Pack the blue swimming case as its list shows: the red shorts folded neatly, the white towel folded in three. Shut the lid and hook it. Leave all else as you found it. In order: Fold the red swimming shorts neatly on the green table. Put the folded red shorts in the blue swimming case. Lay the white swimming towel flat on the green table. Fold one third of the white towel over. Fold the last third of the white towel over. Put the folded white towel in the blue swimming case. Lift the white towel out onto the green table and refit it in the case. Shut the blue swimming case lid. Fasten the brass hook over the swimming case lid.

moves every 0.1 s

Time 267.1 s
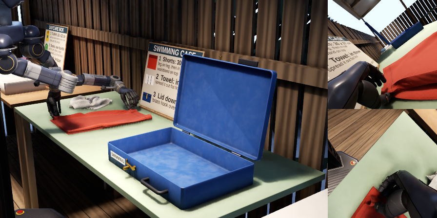C516 R347671812525590464448543574024t515527625i521566625m504567625r487567621l473569609e382611743 L450670845532583454452556568024t515473624i521433625m504434625r488434622l473431609e355632858

R492500509 L492498510
R491500510 L491498510e496497507
R492499510 L491498509
R493499509e495495512 L492498509
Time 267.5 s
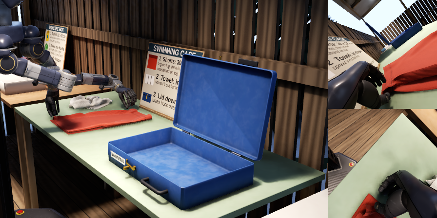C516 R344671818525590464448543574024t515527625i521566625m504567625r487567621l473569609e380610748 L446670850532583454452556568024t515473624i521433625m504434625r488434622l473431609e353632860

R493498508 L493496508501500501500
R495495506502501500500 L493493507
R495490504504502501500 L493488505503499502500
R496485504505502502500 L494484505505499504500
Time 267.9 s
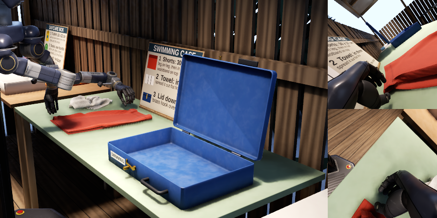C516 R342669820524591466449541576024t515527625i521566625m504567625r487567621l473569609e379609750 L444667853531585456451553569024t515473624i521433625m504434625r488434622l473431609e350631862

R496481503506503503500 L494481505505499505500
R496479503508504503500 L494479504506498505500
R498484502506503503500 L495484502505498504500
L498492501
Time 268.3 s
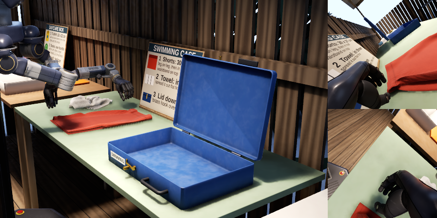C516 R340661822518595475451531582024t515527625i521566625m504567625r487567621l473569609e381608747 L442660855525590464445544571024t515473624i521433625m504434625r488434622l473431609e347630864

R499499499
hold
hold
R503500492 L493499491502501501500
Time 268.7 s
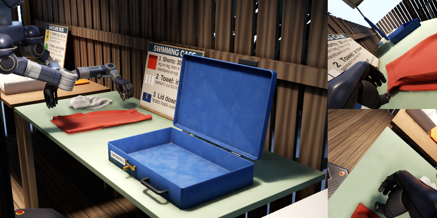C516 R340661822517595474451531581024t515527625i521566625m504567625r487567621l473569609e381608747 L442660855525590465445543571024t515473624i521433625m504434625r488434622l473431609e348630865

R509500481e510501482 L484500479506501504500
R512500474500499500500e512501476 L479501472509500506500
R512499474 L478501471509499506500
R511500477500499500500 L478502474508500506500e484509497
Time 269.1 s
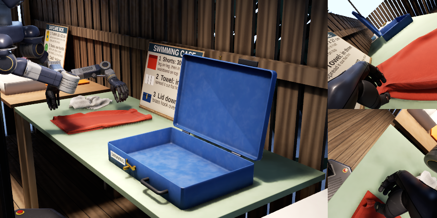C516 R346661812518595475450531581024t515527625i521566625m504567625r487567621l473569609e386609737 L433661844517596476442529576024t515473624i521433625m504434625r488434622l473431609e340635862

R510501479500498500500 L479504476508500506500e487507498
R510501481 L480504477508500506500e489506496
R509501483 L481504478508500505500
R507503485499499500500 L482506479508500506500
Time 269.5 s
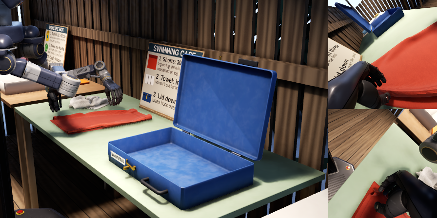C516 R351662804518595475449531580024t515527625i521566625m504567625r487567621l473569609e388611728 L424663835509599488440515579024t515473624i521433625m504434625r488434622l473431609e334639860

R506505486 L482507479508501506500
R505508487499498500500 L482509480509501506500
R505512488498498500500 L483512480510500507500
R504514489 L483512481509500507500
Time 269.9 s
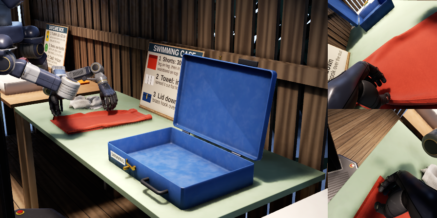C516 R353666800518595474447532578024t515527625i521566625m504567625r487567621l473569609e389613723 L418667828500600501440500580024t515473624i521433625m504434625r488434622l473431609e332641857

R504514490499499499500 L484511483508500506500
R503512492499499499500 L485510486507500504500
R501509495 L486508489505500503500
R499506499e500499501 L487505495
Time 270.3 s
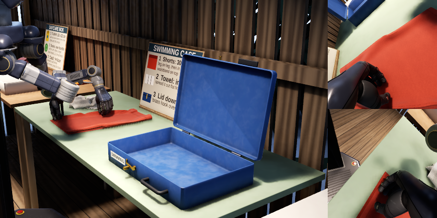C516 R355671796519594473446534577024t515527625i521566625m504567625r487567621l473569609e388615720 L410672822492599511440487579024t515473624i521433625m504434625r488433622l473431609e331643854

R497504503 L487503502501500501500e490502499
R494502507 L485501509
R491501511 L485501515
R490500512 L485501517
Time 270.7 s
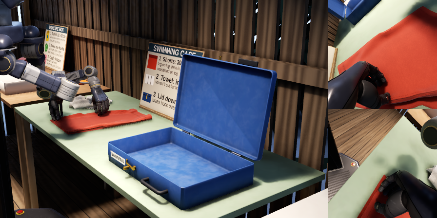C516 R352672800519594472446534577024t515527625i521566625m504567625r487567621l473569609e387615724 L404673827492599511440486579024t515473624i521433625m504434625r488433622l473431609e325644853

R490501512 L486500517
R491501511 L487500515
R492500510500500500500 L489500512
R492500509 L490500511
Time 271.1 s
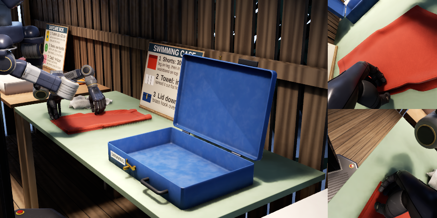C516 R349673805519594472446534577024t515527625i521566625m504566625r487567621l473569609e386615730 L400673833492599511440486579024t515472624i521433625m504434625r488433622l473431609e319645851

R492500508 L490500510
R493500507 L491500509
R495500506 L492500507
R496498505 L494498506
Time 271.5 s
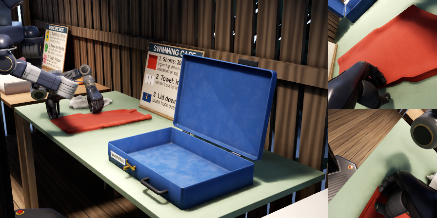C516 R346673809519594472446534577024t515527625i521566625m504566625r487567621l473569609e384615734 L396674837492599511440486579024t515472624i521433625m504434625r488433622l473431609e316645850

R497495503501500500500 L495495505
R498491501502502500500 L496491504500499499500
R498486500503503501500 L496487504499498499500
R498482500504503501500e505493496 L497483503499497499500
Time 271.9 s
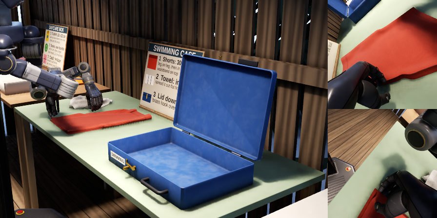C516 R345668810518595475448531580024t515527625i521566625m504566625r487567621l473569609e385614734 L394669840493599510438488578024t515472624i521433625m504434625r488433622l473431609e315645851

R499479500504504501500 L498480501499497498500
R499484499503503501500 L498484500499498499500
R499493499 L498493499499499500500
hold
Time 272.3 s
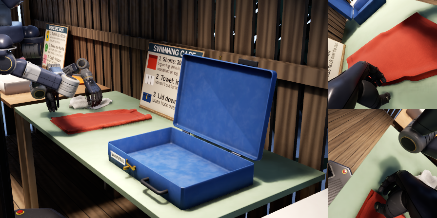C516 R345663810516596478450527582024t515527625i521566625m504566625r487567621l473569609e386612732 L394664840494599509436489576024t515472624i521433625m504434625r488433622l473431609e315644852

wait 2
R500499498t500499500i500501500m500501500r500501500 L500499499t500501500i500499500m500499500r500499500l500499500
R508497492501503500500t500491500i500509500m500509500r500509500l500509500 L504496500500497499500t500510500i500491500m500490500r500490500l500490500
R516494486503506500500t500486500i500514500m500514500r500513500l500512500 L509494500500494499500t500514500i500487500m500486500r500489500l500488500
R523492481504508500500r500512500l500511500 L513492499500492499500r500488500l500489500e507496508
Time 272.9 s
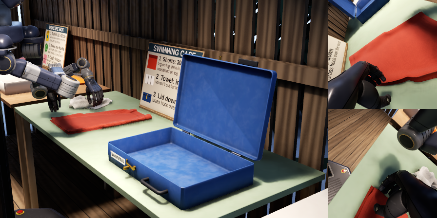C516 R349662807515597479454526585039t515520625i521574625m504574625r487574621l473577610e388613727 L396663840494600508433490573039t515480625i521426625m504426625r488426622l473423610e316644853

R528491478504509499500i500506500l500506500 L515491500500491498500i500494500l500494500
R531491477504511499500 L517490500499490498500
R533491477504512500500e502501460 L518490501499489498500
R537492477505513500500e499500460 L520491501500487498500
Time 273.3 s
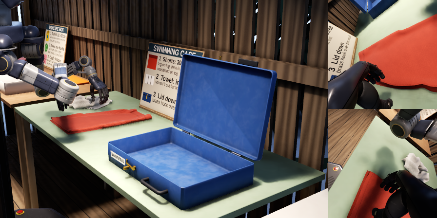C516 R363658798512598483469520593052t515513625i521580625m504580625r487581621l473583610e389614710 L404659841495600506422492562051t515486624i521420625m504420625r487419622l472417610e321642856

R540493477505513500500 L522492501500486498500
R541494478504514500500 L524493501499486498500
R542496480504515501500 L525494501499485498500
R544498482505515501500 L526496501499485498500
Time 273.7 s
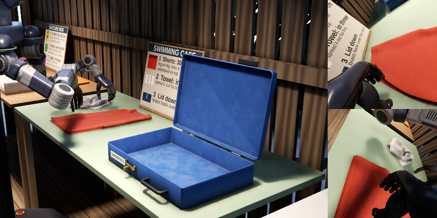C516 R382656789508599488490513599052t515513625i521580625m504580625r487581621l473583610e386616694 L415656842496600504410495543052t515487624i521420625m504420625r487419622l472417610e328641858

R545499483505516501500e491502477 L526498501499485498500
R545499484504516501500 L527498502500484498500
R544499486504515501500 L527498501500484498500
R543500488504515501500 L526498501499485498500
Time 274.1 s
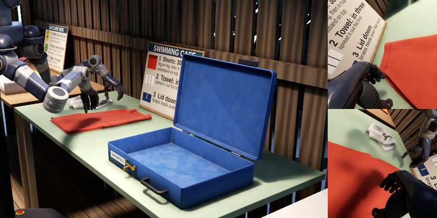C516 R402656783503600494513506599052t515513625i521580625m504580625r487581621l473583610e383617685 L428656843498600502402497521052t515487624i521420625m504420625r487419622l472417610e336639859

R541500489503515501500 L525498501499486498500e518493503
R538499492503514500500 L524499502499486498500
R535499494503513500500e503497501 L521499501500487499500
R530500495503511501500e504496502 L519499501500489499500
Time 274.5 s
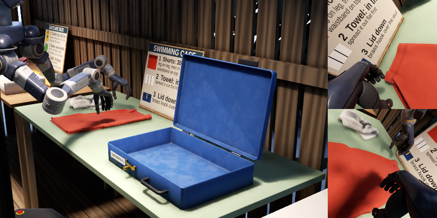C516 R419656779501600498534501594052t515513625i521580625m504580625r487581621l473583610e382617685 L439656843499600501400499500052t515487624i521420625m504420625r487419622l472417610e344636860

R525499496502509501500 L516499501500491499500
R514499498501505500500 L508499500499495499500
hold
R499499499
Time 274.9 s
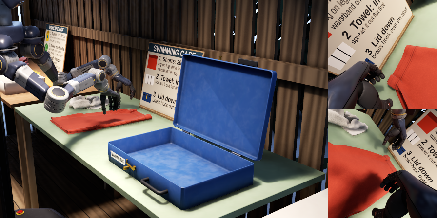C516 R427656779500600500542500591052t515513625i521580625m504580625r487581621l473583610e383616685 L443656844500600500400500491052t515487624i521420625m504420625r487419622l472417610e347635859

hold
hold
L500499498 B500500501
R499500498 L501499498 B500499502
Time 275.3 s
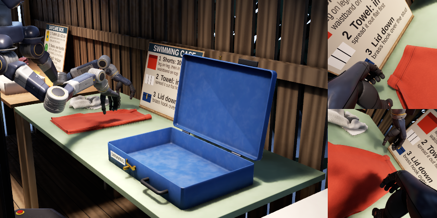C516 R427656779500600500542500591052t515513625i521580625m504580625r487581621l473583610e383616685 L443656844500600500400500491052t515487624i521420625m504420625r487419622l472417610e347635859

R499500497500501500500 L501499497 B500499504
R498499496 L501499496501501500500 B501498505
R498499496500501500500 L502499495501502500500 B501497506
R499499496500502500500 L503499494500502500500 B501497508
